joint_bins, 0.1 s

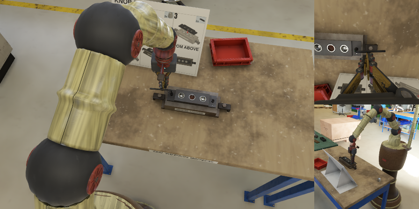R joints 12 36 20 84 0 39 -14, 657 -130 87, 0 0 -100, -3 100 0, 0. Torso joints 311. Base. Camera 89 -196 968, 47 8 -88, 13 -99 -2

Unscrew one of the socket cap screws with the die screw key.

131 121 132 137 127 122 138 1 128 128 128 128
